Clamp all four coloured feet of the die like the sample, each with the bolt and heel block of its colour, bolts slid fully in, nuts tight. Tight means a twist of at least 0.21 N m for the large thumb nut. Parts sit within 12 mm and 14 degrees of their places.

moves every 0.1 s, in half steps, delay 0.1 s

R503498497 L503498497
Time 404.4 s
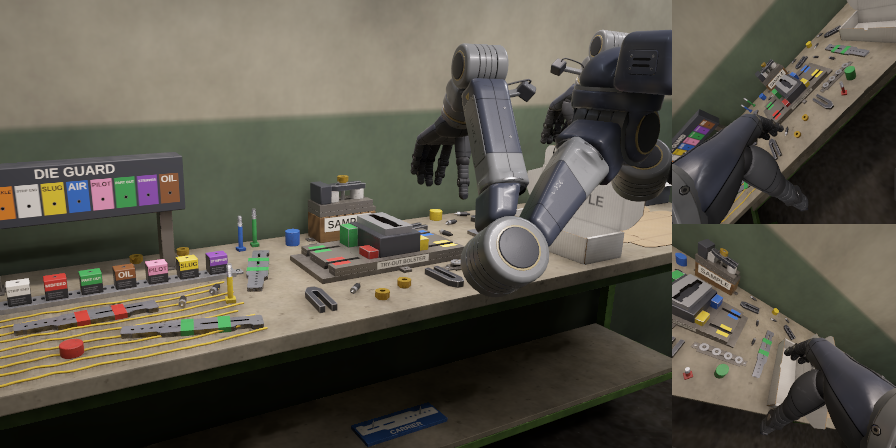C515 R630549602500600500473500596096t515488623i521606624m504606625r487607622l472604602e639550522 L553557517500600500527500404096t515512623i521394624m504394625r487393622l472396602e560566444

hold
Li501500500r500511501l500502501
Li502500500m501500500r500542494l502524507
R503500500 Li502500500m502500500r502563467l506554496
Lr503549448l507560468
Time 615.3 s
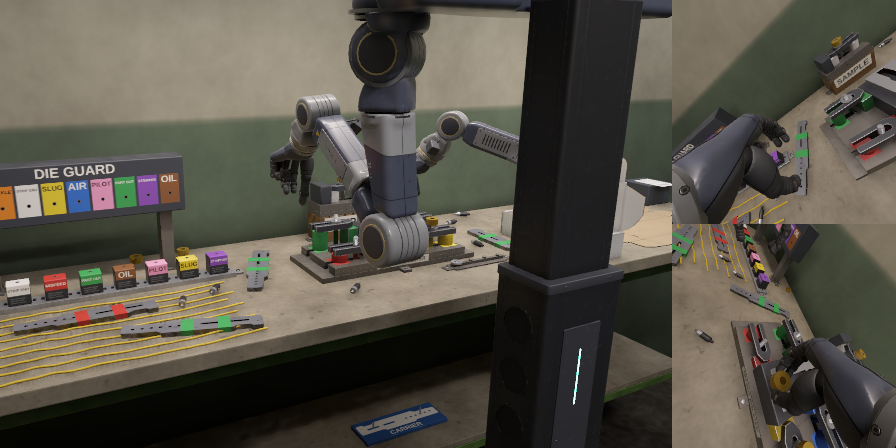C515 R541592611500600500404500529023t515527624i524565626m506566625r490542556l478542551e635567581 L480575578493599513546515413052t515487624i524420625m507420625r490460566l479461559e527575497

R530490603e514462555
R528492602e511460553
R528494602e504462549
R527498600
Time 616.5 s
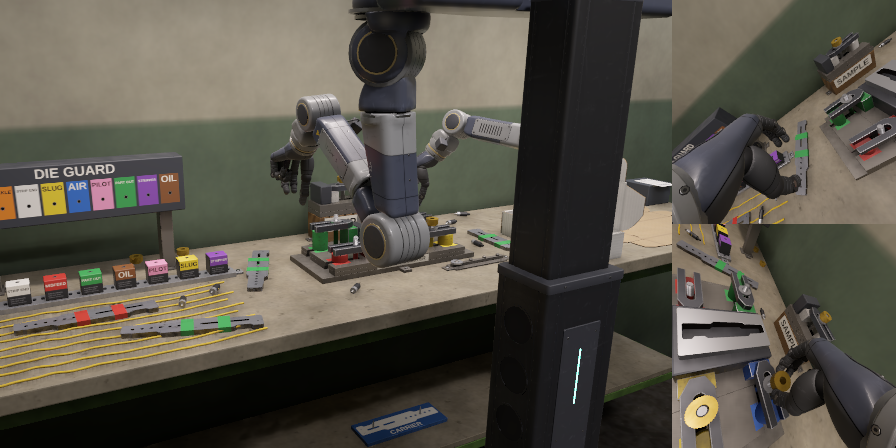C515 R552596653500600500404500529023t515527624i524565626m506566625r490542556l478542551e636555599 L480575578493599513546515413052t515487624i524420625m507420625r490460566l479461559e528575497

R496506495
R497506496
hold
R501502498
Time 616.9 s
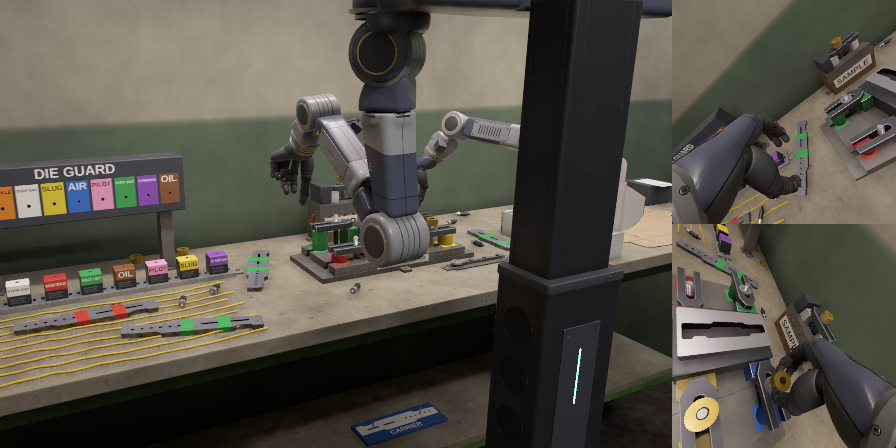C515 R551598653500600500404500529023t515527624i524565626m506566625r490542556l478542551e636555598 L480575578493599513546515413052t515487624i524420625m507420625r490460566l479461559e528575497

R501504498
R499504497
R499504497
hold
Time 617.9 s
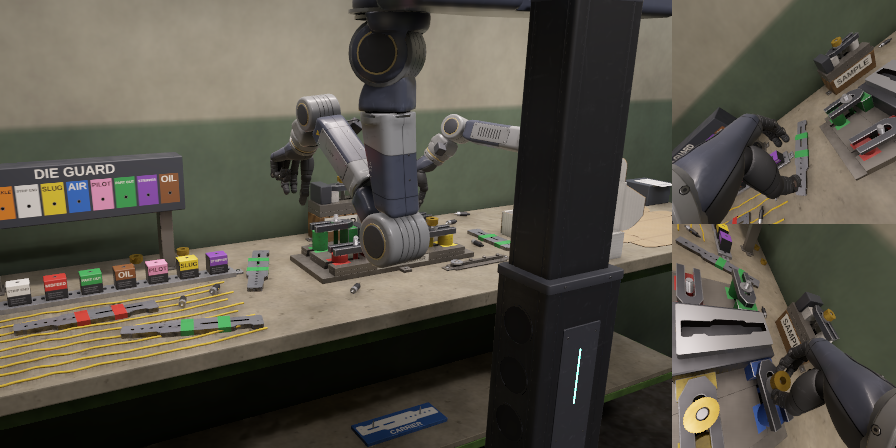C515 R551600653500600500404500530023t515527624i524565626m506566625r490542556l478542551e635556598 L480575578493599513546515413052t515487624i524420625m507420625r490460566l479461559e528575497

R500504496500574500500
R500504496500594500500
R499504497500600500500e461534466
R499504497499602497500
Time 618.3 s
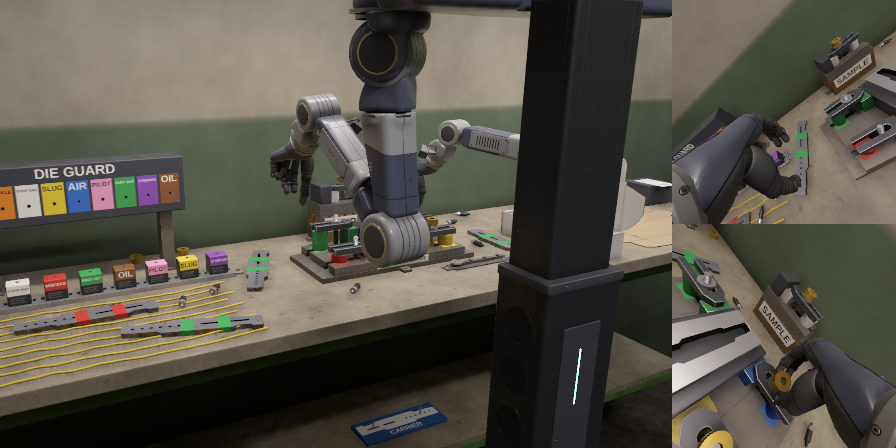C515 R551600653500600500427499569023t514527624i524565626m506566625r490542556l478542551e633562590 L480575578493599513546515413052t515487624i524420625m507420625r490460566l479461559e528575497

R501504498499606497500
R501506498500610500500t505521493r500501500e429496519
R501506498500612500500
R502504496501612498500
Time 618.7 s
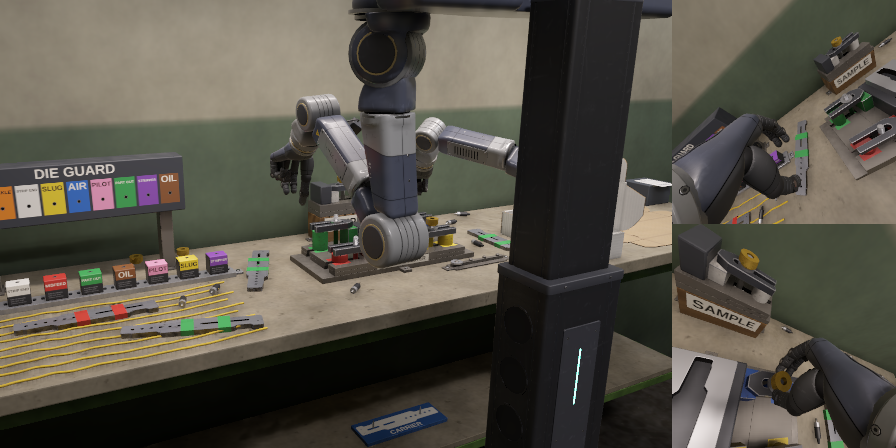C515 R551600653500600500496500600023t514527624i524564625m506566625r490542556l478542551e621564590 L480575578493599513546515413052t515487624i524420625m507420625r490460566l479461559e527575497

R502504496499612497500
R502504496499588497500
R501504494499544497500
hold
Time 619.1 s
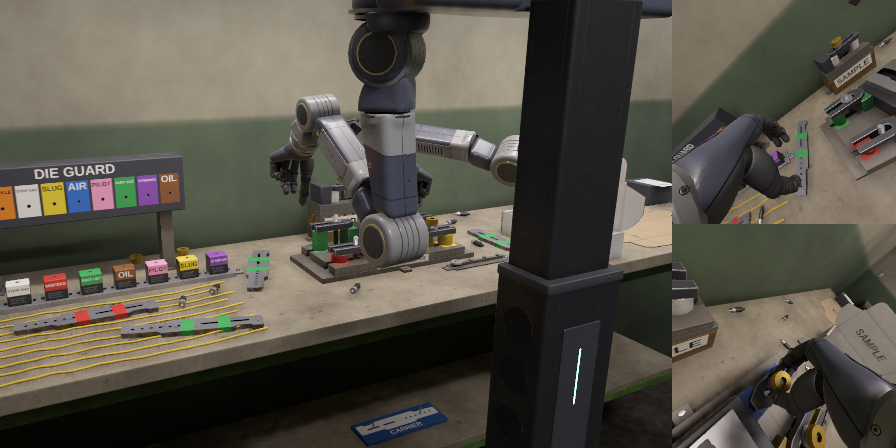C515 R551600653500600500566499575023t515527624i524564625m506566625r490543556l478542551e602558596 L480575578493599513546515413052t515487624i524420625m507420625r490460566l479461559e527575497

R503502495
hold
R502504496t501511498i499494499m500495499 Lt500495500i500505500m500505500
Rt499500500i500499500m500499500 L500500500501498498500
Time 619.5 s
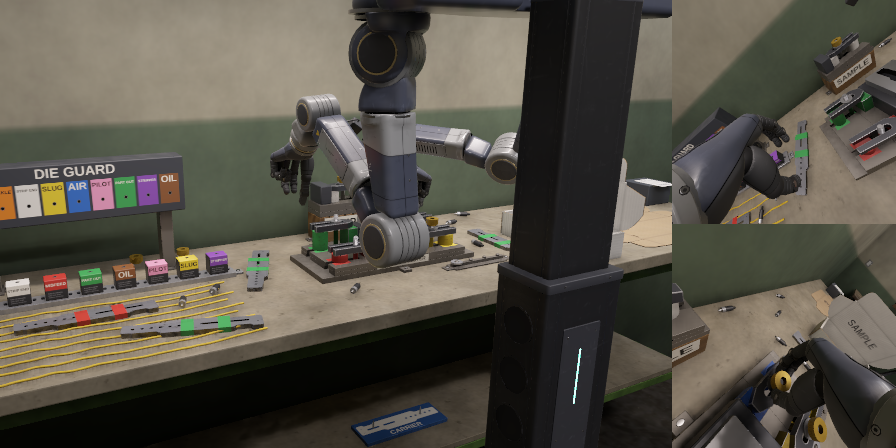C515 R551600653501600500570499572023t515527624i524564625m506566625r490543556l478542551e600558597 L480575578493599513546515413052t515487624i524420625m507420625r490460566l479461559e528575497

Rt500499500i500501500m500501500 Lt500495500i499505500m500505500
R502504496499500502500t500498500i500503500m500503500 L501498498500500500500t500496500i499503500m500503500
R501488498t500497500i500504500m500504500 L514502503t500498500i500501500m500501500
R501460498t500493500i500509500m500508500r500499502l500499501e501488516 L539510511500498500500t500490499i500505500m500505499r500499498l500500499
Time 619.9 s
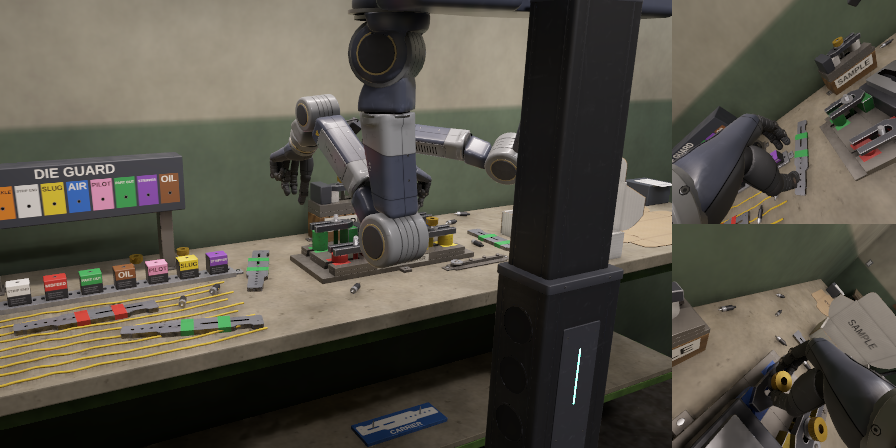C515 R551601653501600500570500572027t515525624i524567626m506568625r490543556l478542551e601558596 L480575578493599513547515413041t515482624i523426625m507426625r490460566l479461559e527575497

R511436497501492498500t500494500m500506500r500497503l500499504 L569518520498494499500t500498500i500501500m500501500r500499500l500500501
R527426491502478496500r500498506l500499503 L587522527496490498500t500491498i500505499m500505499r500500499l500500499
R543430486504462497500t500499500i500501500r500499504l501499505 L597524530496490498500t500503500i500498500m500498500r500500501l500500501
R554440483504452497500l500500503 L599526531496490498500m500498501
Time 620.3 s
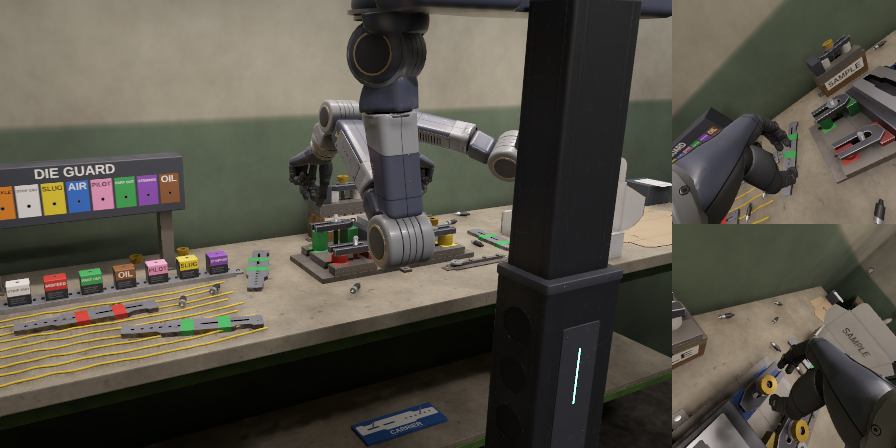C515 R553589652502600501564498577041t515519624i524575626m506575625r490540560l478540554e604557599 L493579583494599511551513415031t515476624i524429625m507429625r490459565l479461559e530575494

R559448481505448498500r500500502l500500503 L598528533496490498500
R559448481505446498500r500500502e581520470 L595526534496490498500
R559448481506446497500r500500502 L595526534497490496500
R558448483506446497500r500500502l501500501 L596526532497490496500e420492585
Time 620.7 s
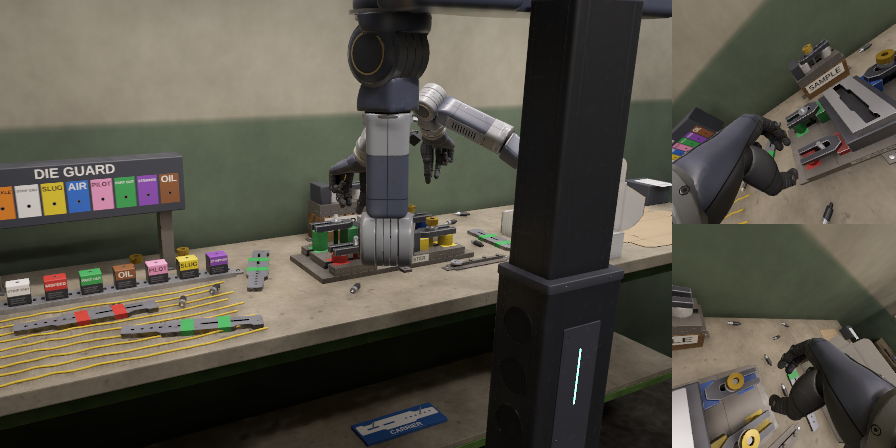C515 R565577649501600505531495595041t515519624i524575626m506575625r490540563l478540558e621562593 L514584590494599508557510418036t515479624i524427625m507427626r490460566l479461560e522576497

R558448480505446498500r500500502 L594526531497490496500
R559448481506446501500 L593526530497488496500
R561448482506446501500l500499501 L596526532496488495500
R562448480506446501500e552498466 L598526533496490495500
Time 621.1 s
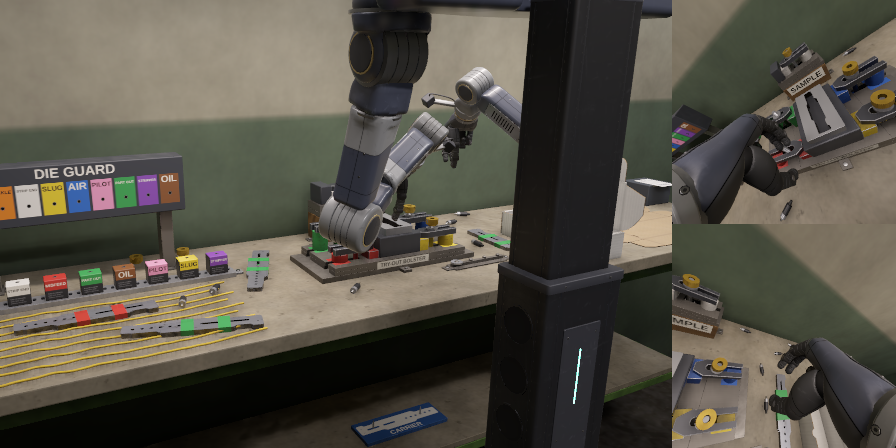C515 R576567646500600510496490599041t515519624i524575626m506575625r490540565l479540559e634566583 L532590597495600506562508422036t515479624i524427625m507427626r490460566l479461560e509573517

R554454483506452501500 L598526533497490496500
R541464485504464500500 L597526530498490495500
R525476491502476501500 L597526530498492495500
R510488494 L594526531497492496500
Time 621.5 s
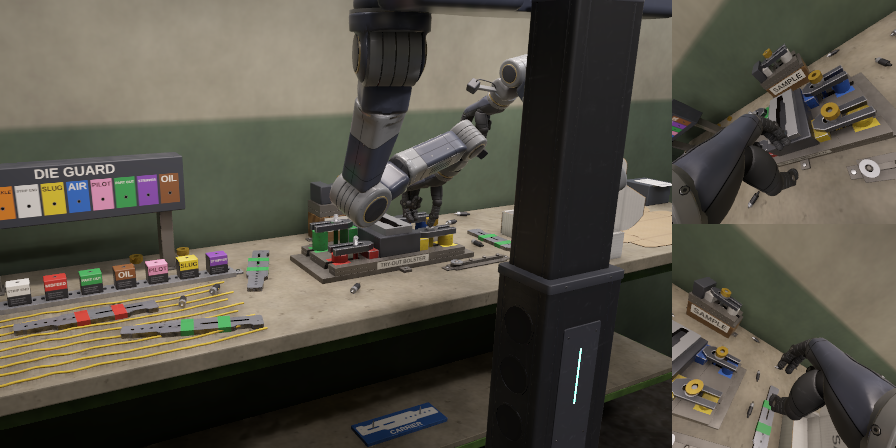C515 R588557643494599514460485591041t515519624i524575626m506575625r490540566l478539560e644565577 L553596604496600503569505427036t515479624i524427625m507427626r490460566l479461560e516566538

R500496496500498500500 L585538526497492496500
L572558522498492495500
L549566514
L522562505501498498500
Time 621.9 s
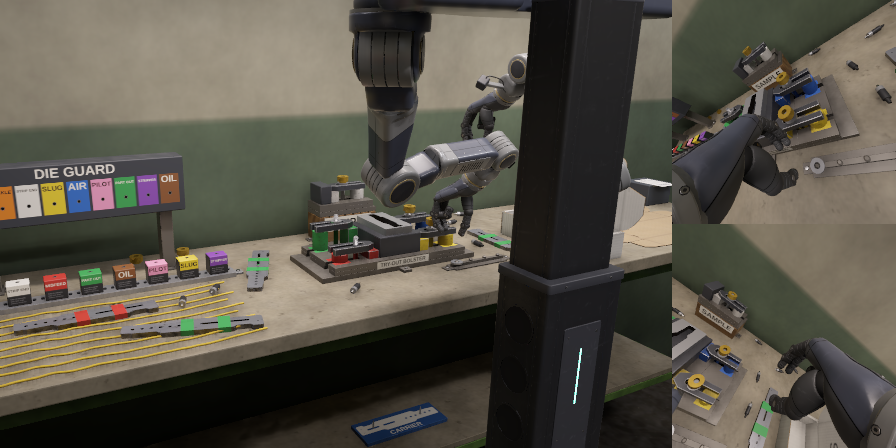C515 R591555643493599514454485587041t515519624i524575626m506575625r490540566l478539560e645565577 L575606612499600500574501433036t515479624i524427625m507427626r490460566l479461560e531559548

L503544499
L496518498
hold
L497500496
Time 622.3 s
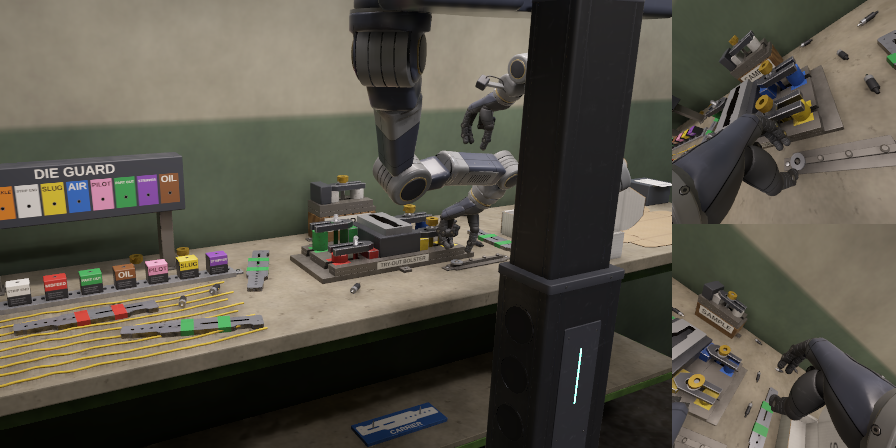C515 R590555642493599514454485587041t515519624i524575626m506575625r490540566l478539560e645565577 L578615613500600500575500434036t515479624i524427625m507427626r490460566l479461560e534559548

hold
L499510497
L500530496e503496504
L500542496
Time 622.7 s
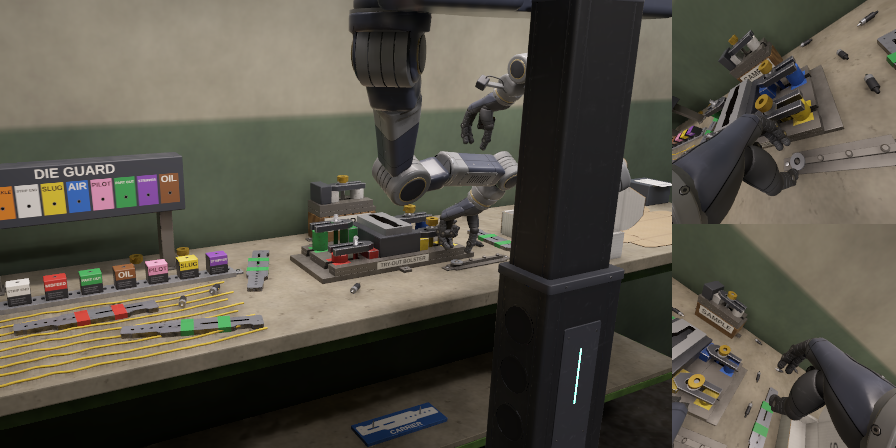C515 R590555643493599514454485587041t515519624i524575626m506575625r490540566l478539560e645565577 L578616613500600500575500433036t515479624i524427625m507427626r490460566l479461560e534559548

L499540497
L500528496
L499512497
hold
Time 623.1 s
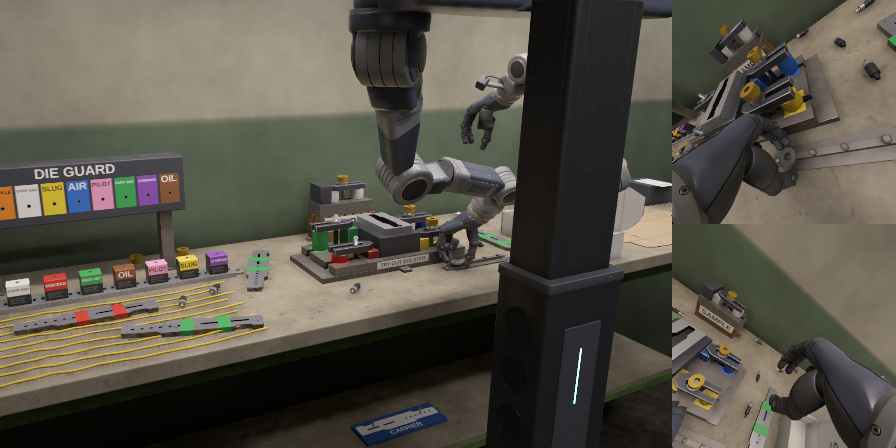C515 R590555643493599514454485587041t515519624i524575626m506575625r490540566l478539560e645565577 L578624612500600500575500433036t515479624i524427625m507427626r490460566l479461560e536559548

L499498497
hold
Lt500496500i500505500m500506499
hold
Lt500496501i500505500m500505500
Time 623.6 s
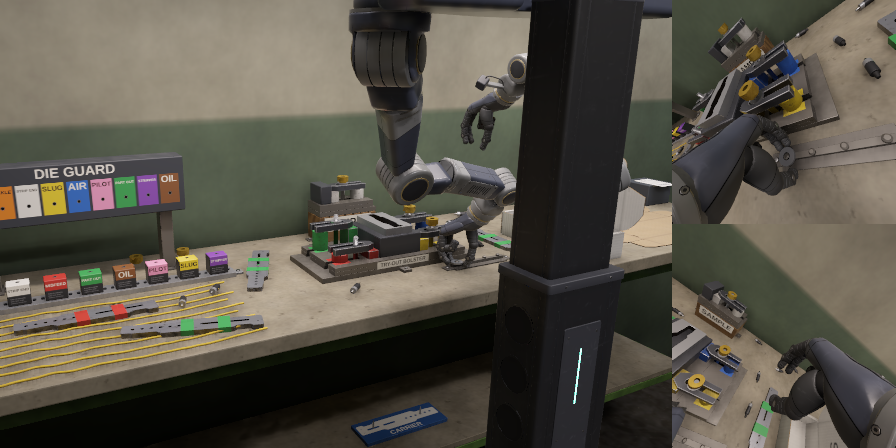C515 R590555643493599514454485587041t515519624i524575626m506575625r490540566l478539560e645565577 L578625613500600500575500433032t515477624i524430625m507430625r490460566l479461560e536559548

L499498497500502500500t500497500i500505500m500504500
Lt500497500i500505500m500504500
L499500497500500500500t500496500i500500499m499500500
Lt500498500i500502500m500501500
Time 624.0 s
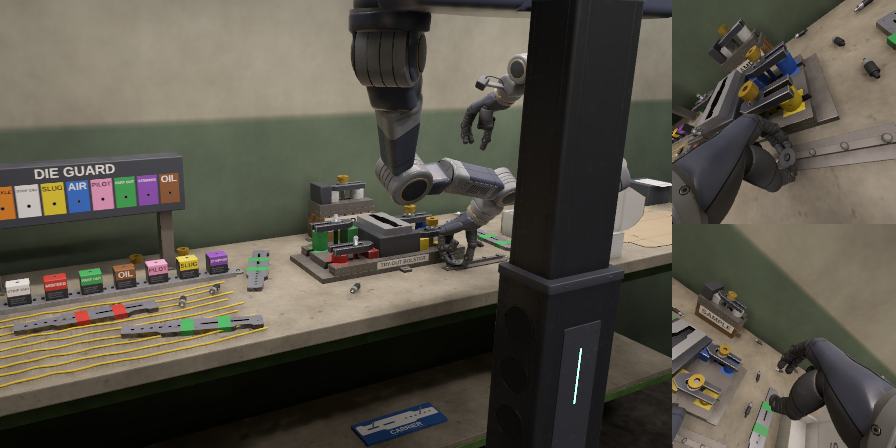C515 R590555643493599514454485587041t515519624i524575626m506575625r490540566l478539560e645565577 L578625613500600500574500433025t515474624i524434626m507434625r490460566l479461560e536559548

L500498496500498500500t500493498i499504499m500504498r500500499l500500498
Lt501488496i499508498m500507497r500500497
L499500497500500500500t501487496i499508498m500508497l501500497
L499492497i499508498r500500497
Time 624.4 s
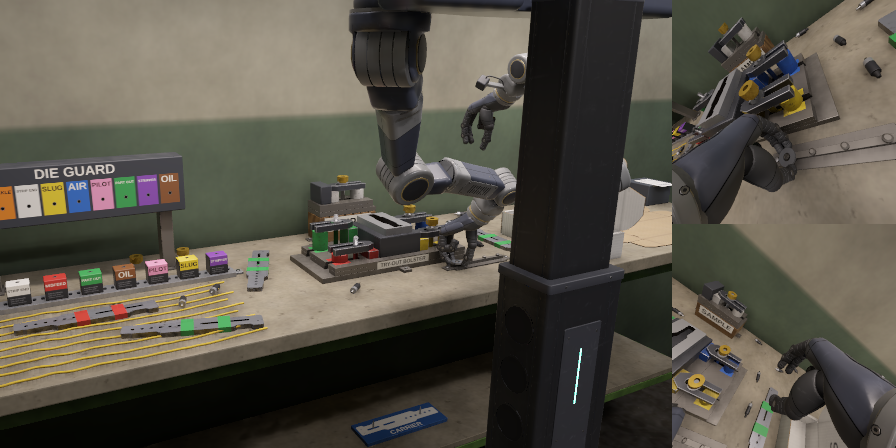C515 R590555643493599514454485587041t515519624i524575626m506575625r490540566l478539560e645565577 L578625612500600500575500434022t516472624i524435625m506434625r490460564l479461558e536559548

L499480497r500500497l501499497
L499458497r500500497
L499434497r500500497l500500498
L496414498r500500497l500500498
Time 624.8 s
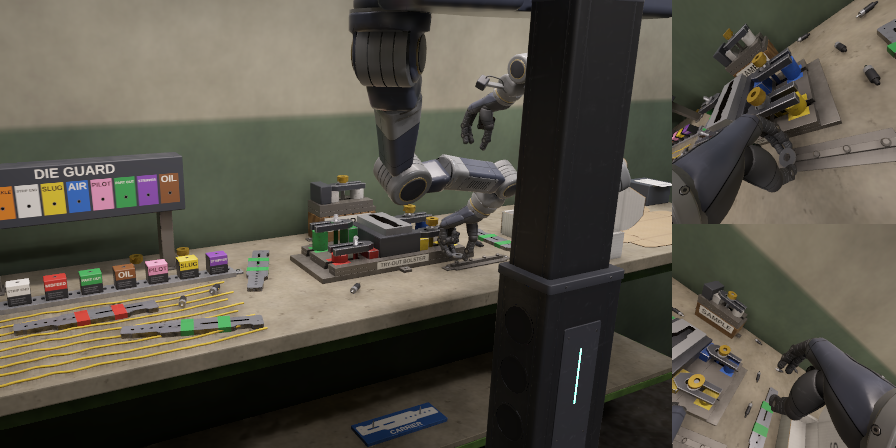C515 R590555643493599514454485587041t515519624i524575626m506575625r490540566l478539560e645565577 L578618612500600500575500433022t516472624i524435625m507435625r490460560l479460555e535559548

L494402499
L478406495r500499498l500499498
L448422491500496500500
L421448488500494500500e444512491
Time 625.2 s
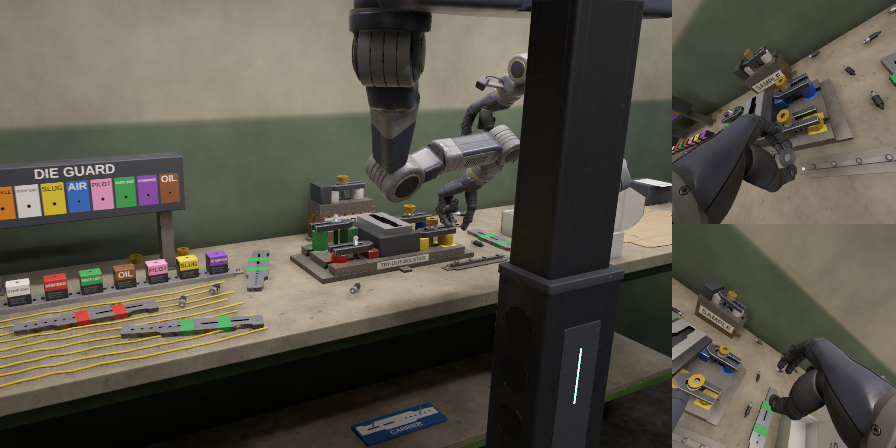C515 R591555643493599514454485587041t515519624i524575626m506575625r490540566l478539560e645565577 L574599612500600500575500433022t516472624i524435625m507435625r491459558l479459552e531558550

L401472487500492500500r499499499l500499499
L396490484499492502500
L396494484499492502500
L396494484500492500500r500499499
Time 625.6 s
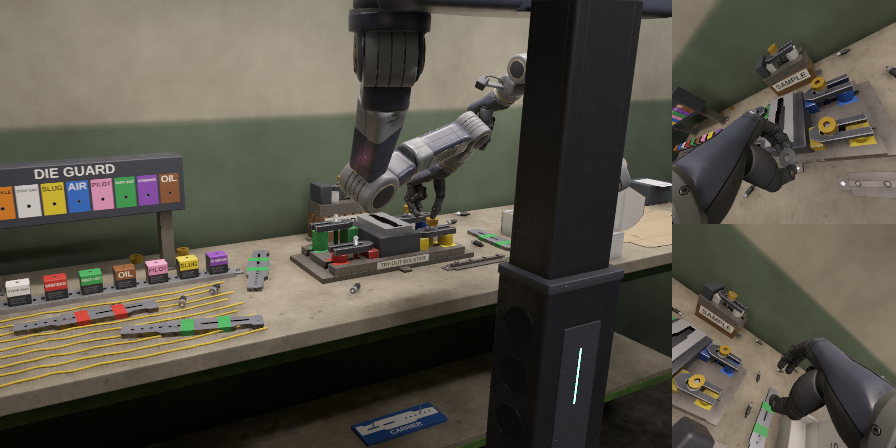C515 R590555643493599514454485587041t515519624i524575626m506575625r490540566l478539560e645565577 L556593610500600500578500437022t516472624i524435625m507435625r490458557l478458551e518562544

L395494486500492500500
L395494486499492502500
L395494486501490503500e465514455
L397500485502490501500e469512455
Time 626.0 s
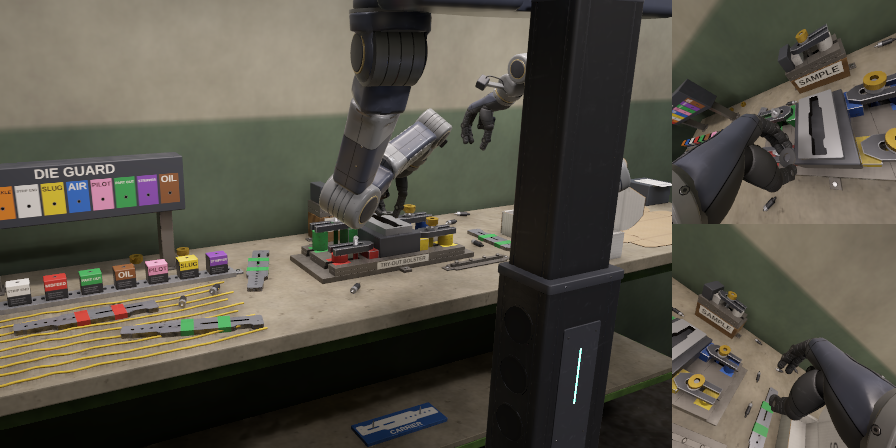C515 R590555643493599514454485587041t515519624i524575626m506575625r490540566l478539560e645565577 L530592607500600500582500443022t516472624i524435625m507435625r490458556l478458551e509567533

L402506485500492500500
L427520489
L467536494
L493536496
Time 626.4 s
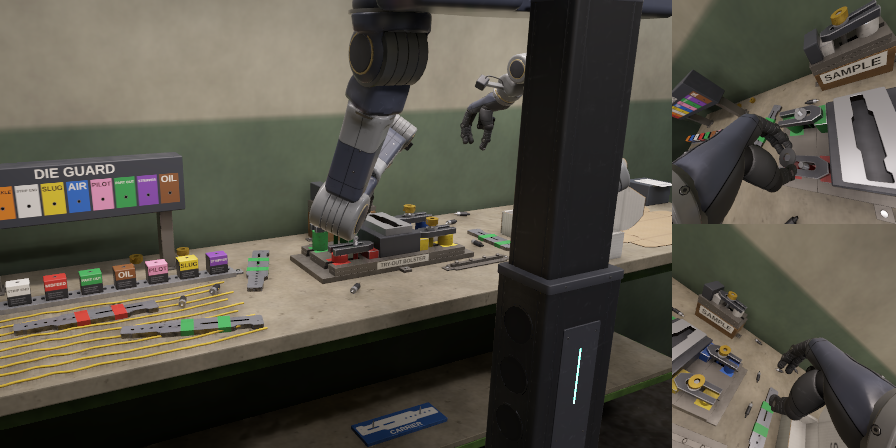C515 R590555642493599514454485587041t515519624i524575626m506575625r490540566l478539560e645565577 L512595604501600500585500447022t516472624i524435625m507435625r490457556l478458551e505570523

hold
hold
L501500498
L499500497500498500500
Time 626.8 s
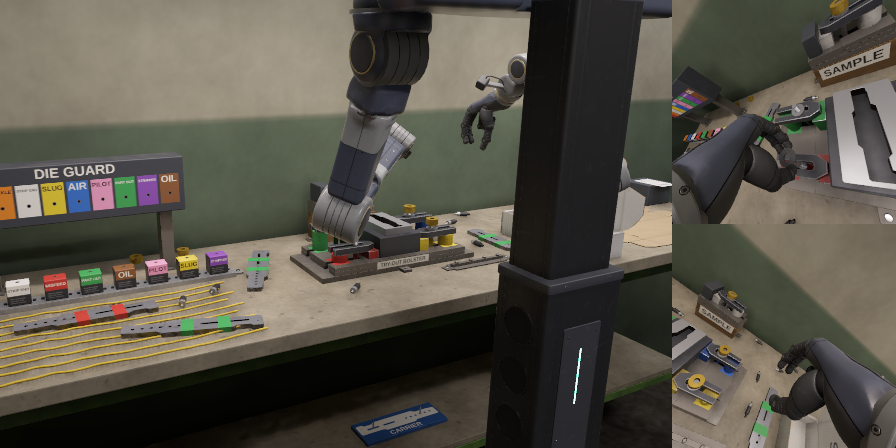C515 R590555643493599514454485587041t515519624i524575626m506575625r490540566l478539560e645565577 L512599604500600500585500447022t516472624i524435625m507435625r490457556l478458551e506571520

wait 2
L501498498
L501500498
L505510496
L508520493
